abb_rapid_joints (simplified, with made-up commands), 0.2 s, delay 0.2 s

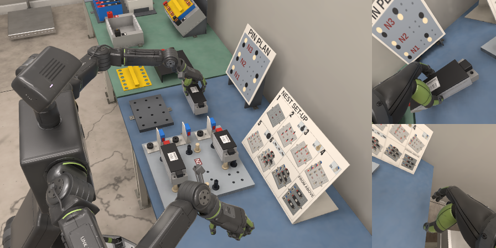R joints 124 82 -113 120 -110 75 -124, 443 -378 203, -1 2 -100, 96 -27 -2, 70, tips 15 4 124, 23 90 126, 7 89 126, -10 40 66, -21 39 59. L joints 74 58 -79 71 74 -48 15, 616 416 57, 0 -1 -100, -100 2 0, 52, tips 15 -13 125, 24 -80 125, 6 -80 125, -10 -41 58, -21 -40 53. Torso joints 443. Base. Camera 148 -900 1174, 22 69 -69, 95 -31 0
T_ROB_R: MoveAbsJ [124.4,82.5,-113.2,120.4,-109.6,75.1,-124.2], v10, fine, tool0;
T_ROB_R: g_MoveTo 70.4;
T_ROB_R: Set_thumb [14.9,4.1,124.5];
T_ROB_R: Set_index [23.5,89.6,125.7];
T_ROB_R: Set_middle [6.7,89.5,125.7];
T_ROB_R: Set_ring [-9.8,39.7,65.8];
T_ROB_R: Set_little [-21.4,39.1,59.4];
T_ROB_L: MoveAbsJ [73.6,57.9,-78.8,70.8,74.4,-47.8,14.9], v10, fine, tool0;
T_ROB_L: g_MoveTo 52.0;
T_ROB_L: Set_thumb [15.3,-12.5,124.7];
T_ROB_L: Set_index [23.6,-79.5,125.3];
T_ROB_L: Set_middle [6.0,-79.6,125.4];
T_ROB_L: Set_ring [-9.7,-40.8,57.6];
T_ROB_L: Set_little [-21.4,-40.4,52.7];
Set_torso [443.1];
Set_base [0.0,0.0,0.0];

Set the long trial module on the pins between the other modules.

T_ROB_R: MoveAbsJ [124.4,82.6,-113.2,120.5,-109.6,75.1,-124.3], v10, fine, tool0;
T_ROB_R: g_MoveTo 70.2;
T_ROB_R: Set_thumb [14.5,4.2,124.5];
T_ROB_R: Set_index [23.5,89.9,125.7];
T_ROB_R: Set_middle [6.8,89.3,125.7];
T_ROB_R: Set_ring [-9.8,39.8,65.4];
T_ROB_R: Set_little [-21.3,38.7,59.0];
T_ROB_L: MoveAbsJ [79.0,59.3,-76.7,77.0,73.0,-56.1,18.8], v200, fine, tool0;
T_ROB_L: g_MoveTo 37.1;
T_ROB_L: Set_thumb [18.3,-47.6,115.7];
T_ROB_L: Set_index [22.6,-62.0,122.2];
T_ROB_L: Set_middle [5.6,-62.2,120.2];
T_ROB_L: Set_ring [-9.8,-41.1,56.8];
T_ROB_L: Set_little [-21.4,-41.4,50.7];
Set_base [0.0,-0.1,0.0];
